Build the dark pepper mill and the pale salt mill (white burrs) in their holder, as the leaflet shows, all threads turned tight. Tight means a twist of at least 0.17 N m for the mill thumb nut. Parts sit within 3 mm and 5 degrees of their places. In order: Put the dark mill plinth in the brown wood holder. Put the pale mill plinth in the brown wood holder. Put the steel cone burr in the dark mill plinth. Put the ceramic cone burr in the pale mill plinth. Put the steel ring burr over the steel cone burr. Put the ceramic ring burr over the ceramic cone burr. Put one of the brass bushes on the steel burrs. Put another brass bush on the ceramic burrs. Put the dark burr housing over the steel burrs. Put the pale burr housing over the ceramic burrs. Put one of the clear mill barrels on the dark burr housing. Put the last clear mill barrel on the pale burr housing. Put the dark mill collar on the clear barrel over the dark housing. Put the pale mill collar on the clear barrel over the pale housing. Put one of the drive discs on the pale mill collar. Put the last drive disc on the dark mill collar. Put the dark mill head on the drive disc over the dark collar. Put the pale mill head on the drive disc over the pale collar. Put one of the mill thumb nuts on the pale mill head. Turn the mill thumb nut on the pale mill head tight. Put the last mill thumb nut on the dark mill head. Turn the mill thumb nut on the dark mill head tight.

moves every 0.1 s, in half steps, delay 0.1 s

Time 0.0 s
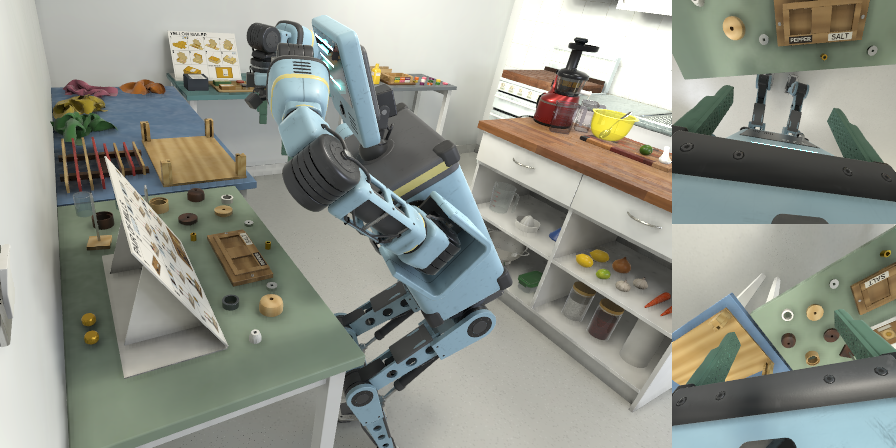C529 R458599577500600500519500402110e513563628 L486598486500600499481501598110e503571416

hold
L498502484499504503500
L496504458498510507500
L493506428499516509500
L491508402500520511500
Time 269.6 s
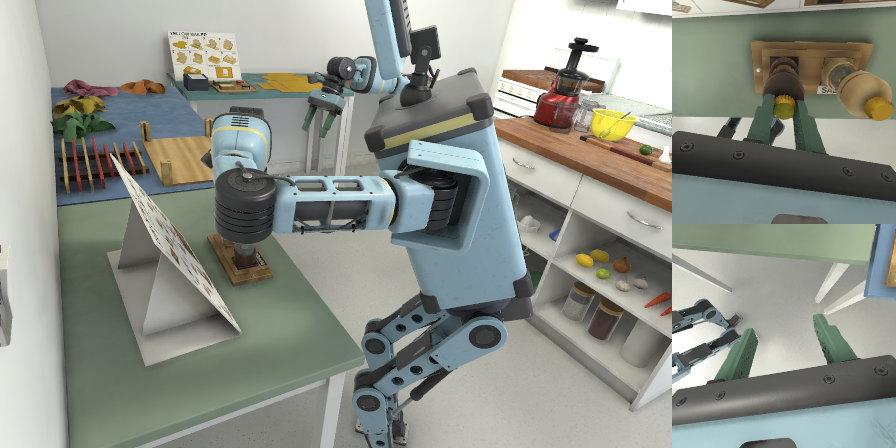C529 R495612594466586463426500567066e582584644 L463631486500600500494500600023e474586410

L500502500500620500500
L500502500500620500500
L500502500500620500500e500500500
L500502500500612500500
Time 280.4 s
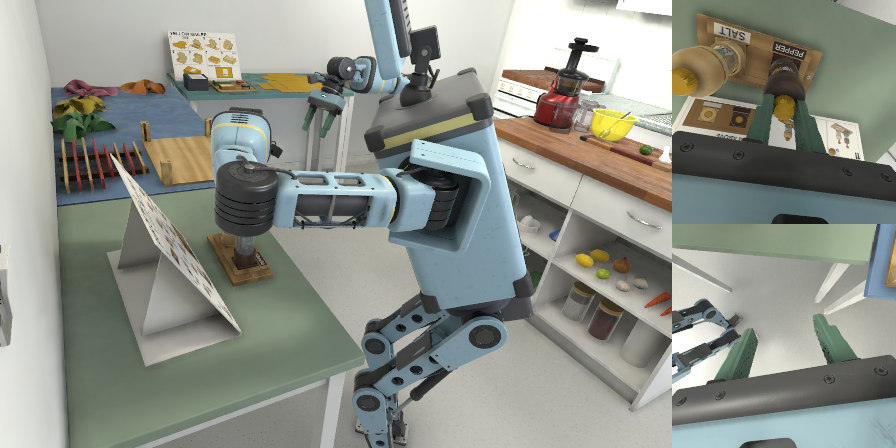C529 R495612594466587463426500567066e582584644 L463632486500600500541500409024e474583409

L500500500500604500500e500500500
L500500500500604500500
L500500500500604500500
L500500500500604500500
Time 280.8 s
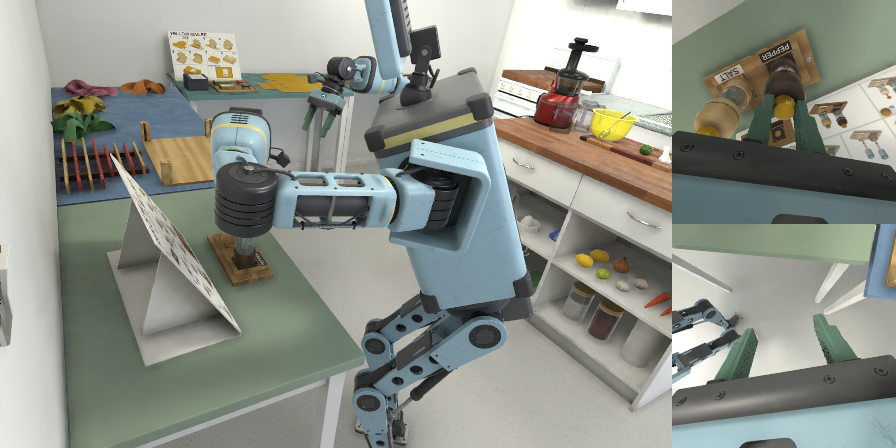C529 R495612594466586463426500567066e582583644 L463632486500600500466500406024e474583410

L500500500501604502500
L500500500501606502500e500500500
L499500498500606500500
L499500498500600500500
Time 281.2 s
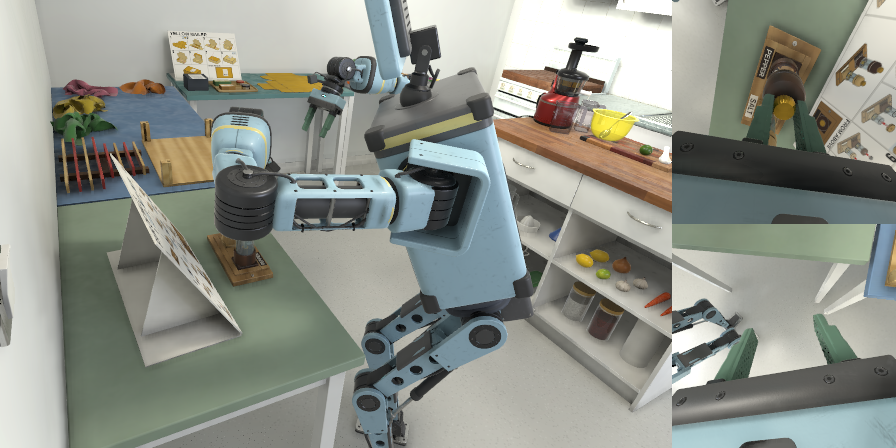C529 R495612594466587463426500567066e582584644 L463632486500600500410500456024e474584410

L500500500500590500500
L500500500500584500500
L500500500500582500500e500498500
L500500500500562500500
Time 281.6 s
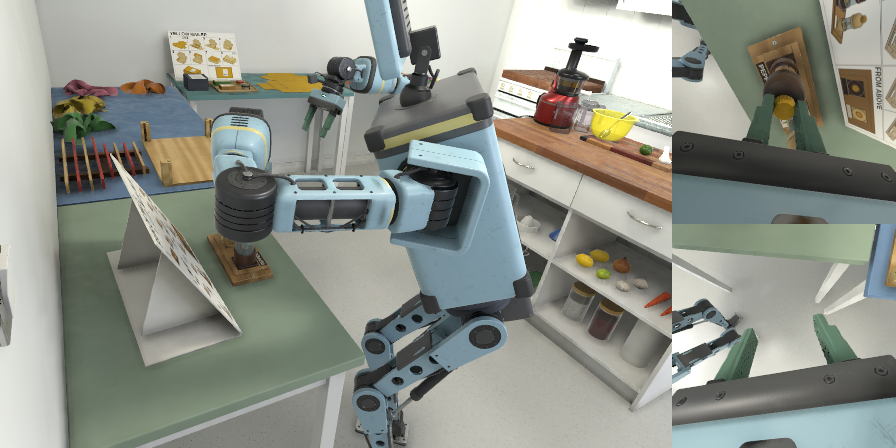C529 R495612594466586463426500567066e582584644 L462632486500600500402500521024e474585410

L500500500500530500500
L499500498500510500500
hold
L500500500
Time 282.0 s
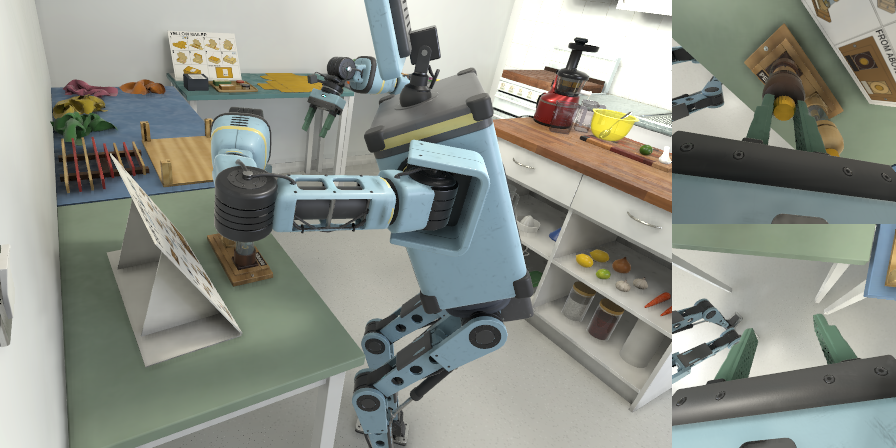C529 R495612594466586463426500567066e582584644 L462632486500600500409500541024e474585410

L500500500500516500500
L500500500500544500500
L500500500500564500500
L500500500500570500500
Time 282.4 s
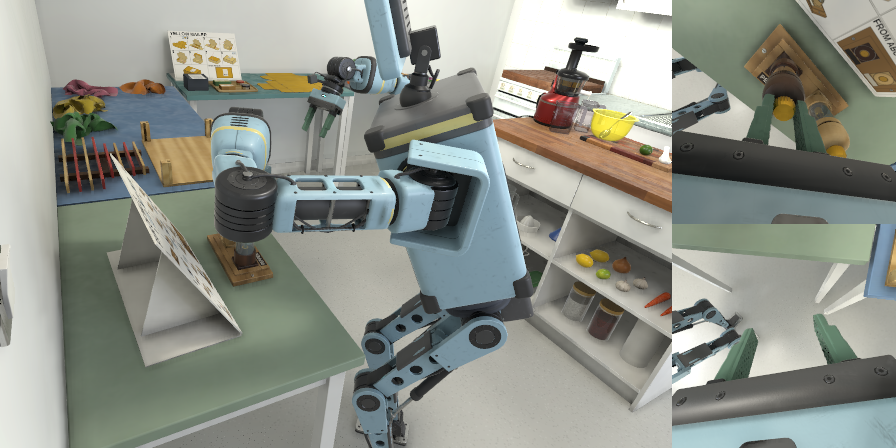C529 R495612594466586463426500567066e582584644 L462632486500600500419500559024e474585410

L503500501500574500500
L503500501500574500500
L502500499500558500500e501494497
L502500499500530500500
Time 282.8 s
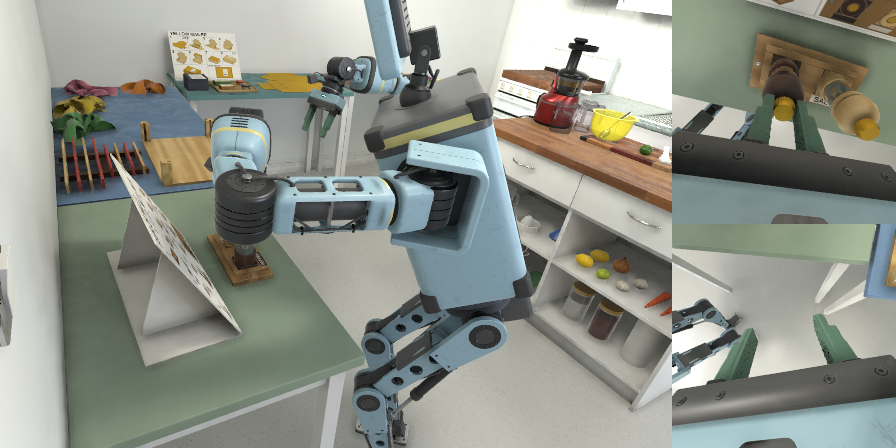C529 R495612594466587463426500567066e582584644 L462632486500600500458500591024e474586410

hold
hold
hold
L500500500500532500500
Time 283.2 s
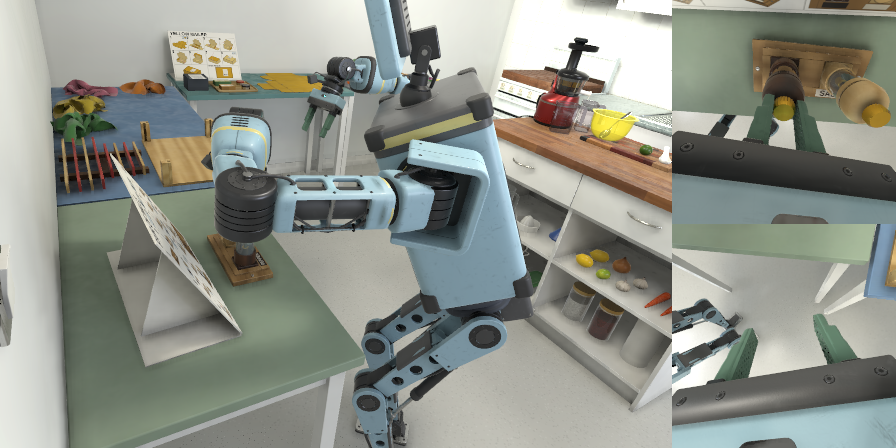C529 R495612594466587463426500567066e582584644 L462632486500600500465500594024e474585410

L500500500500562500500
L500500500500572500500
L500500500500572500500
L500500500500572500500
